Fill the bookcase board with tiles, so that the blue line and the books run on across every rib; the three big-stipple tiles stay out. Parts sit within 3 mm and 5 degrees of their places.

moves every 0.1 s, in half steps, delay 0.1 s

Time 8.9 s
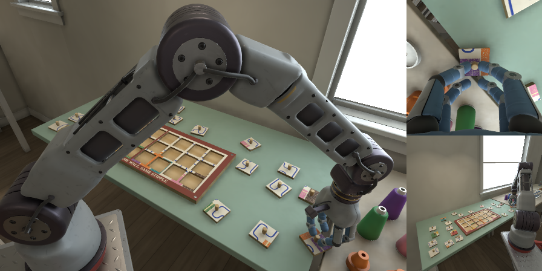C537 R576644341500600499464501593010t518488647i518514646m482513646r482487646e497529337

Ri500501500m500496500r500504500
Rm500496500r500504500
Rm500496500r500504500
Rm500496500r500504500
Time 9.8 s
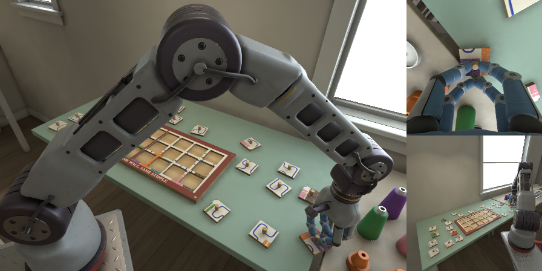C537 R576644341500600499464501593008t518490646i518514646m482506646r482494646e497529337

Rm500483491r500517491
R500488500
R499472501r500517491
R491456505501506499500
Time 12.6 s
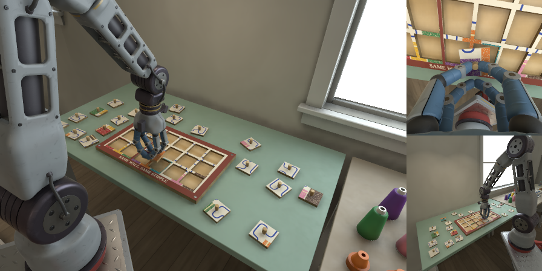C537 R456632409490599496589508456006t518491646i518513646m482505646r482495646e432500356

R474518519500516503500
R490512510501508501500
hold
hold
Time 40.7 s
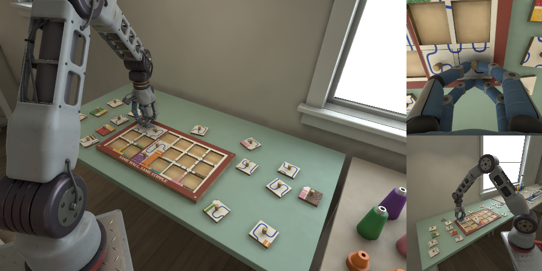C537 R443642468500600500418500557010t518487647i518514647m482508646r482493646e431518396

R500484500t500492500i500507500m500511501r500488501
R499476501t500495500i500504500
R491478505
R478482512500502500500m500503500r500497500
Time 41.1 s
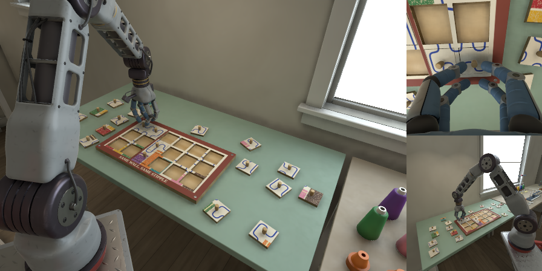C537 R443639468500600500418500557024t518480647i518520647m482517646r482483647e431517395

R457488524500506500500
R438492536500510500500
R416496548500514500500
R407500553500514500500
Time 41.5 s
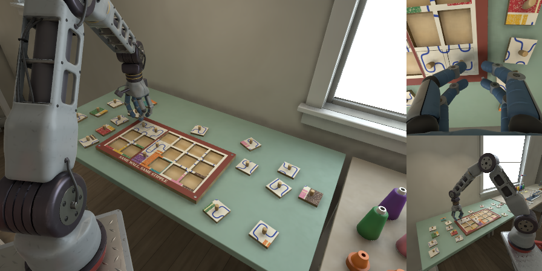C537 R435636472500600500420500560025t518480647i518520647m482520646r482480647e427518396

R413504548500512500500
R432508539500510500500
R457512524501508501500
R475516515
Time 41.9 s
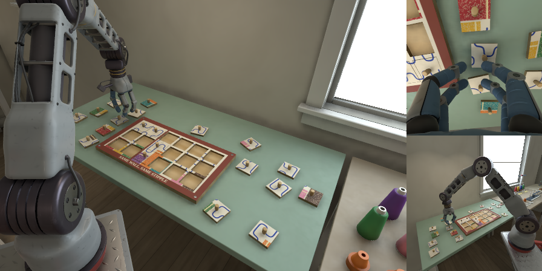C537 R418636482501600500426501567025t518480647i518520647m482520646r482480647e419522402

hold
R497504503
hold
hold
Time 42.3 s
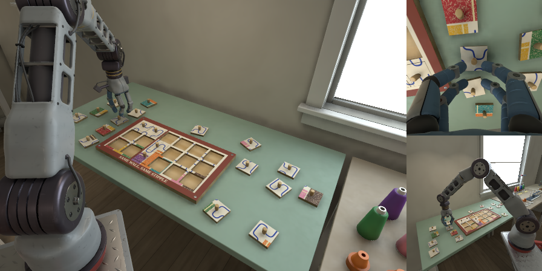C537 R415638484500600501427500568025t518480647i518520647m482520646r482480647e418524404

R501514499t500504500i500496500m500497500r500504500
R501526499t500505500i500495500m500496500r500505500
R501528499497500500500t500505500i500495500m500496500r500505500
R500518500t500505500i500495500m500496500r500505500
Rt500505500i500495500m500496500r500505500
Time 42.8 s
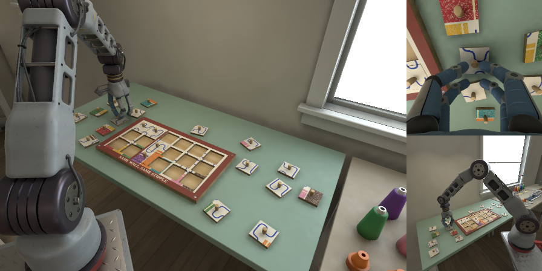C537 R415642483500600500427500568016t518484647i518516647m482517646r482484647e418526406

Rt500505500i500495500m500496500r500505500
R500500500t500505500i500494500m500496500r500505500
Rt500500499i500500499m500495500r500505500
Rt500499499i500500499r500505500
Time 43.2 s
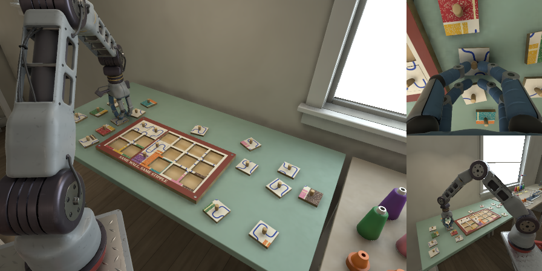C537 R415643483500600499427500568009t518488647i518513647m482513646r482489647e418526406

Rm500495500r500505500
Rm500495500
Rm500495500
Rt500503499i500494498m500496498r500506497
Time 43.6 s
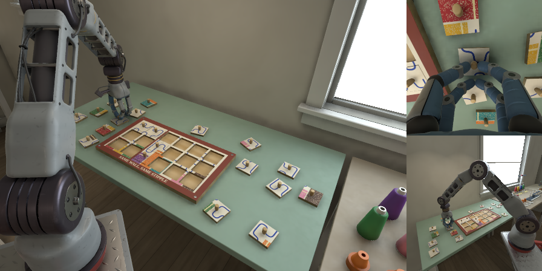C537 R415644483500600499427500568011t518487646i518514647m482508647r482494647e418526406

Rt500509497i500487495m500489494r500513493
Rt500513494i500481491m500482490r500520489
Rt500513494i500481491m500482490r500520489
R500498500t500513494m500482490
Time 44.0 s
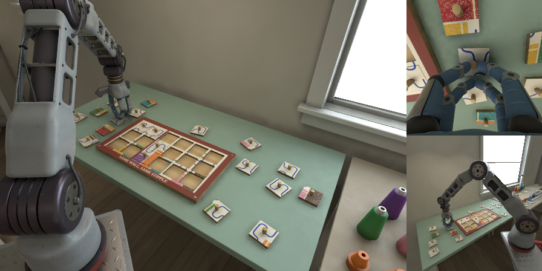C537 R415644483500600499427500568007t518488646i518511646m482506646r482495646e418526406

R500486500
R501470499
R507456493500504500500
R519452482500510500500
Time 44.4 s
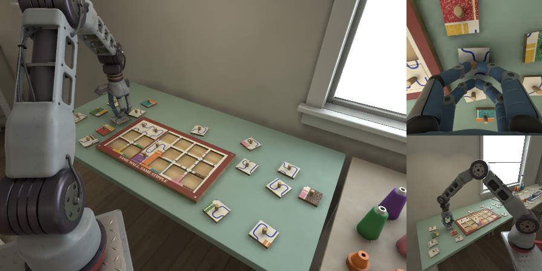C537 R415641483500600500427500568006t518489646i518511646m482506646r482496646e418525405

R538460465501520499500
R556472448500530497500
R575486431499540496500
R588496418499546496500
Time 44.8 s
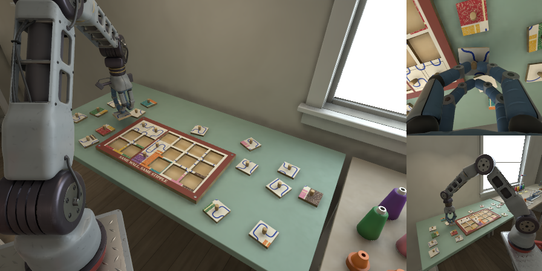C537 R422633477501600500436500577006t518489646i518511646m482506646r482496646e421518397

R597500407497550494500
R600500405496552496500
R600498402496554496500
R600498402496554496500
